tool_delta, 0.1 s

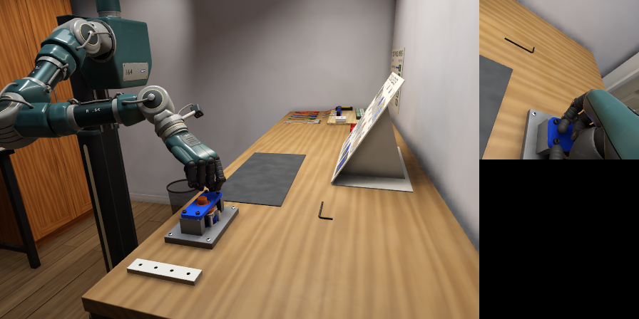R -85 262 616, 6 100 -5, 78 -8 -62, 8, tips 16 28 108, 18 58 108, 7 44 64, -10 42 57, -22 41 52. Base. Camera 318, -2 30 96, 100 6 0

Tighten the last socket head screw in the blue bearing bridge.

R500500499500504456498t502503499i500502500m499499507r500498505l501498504 B500500500
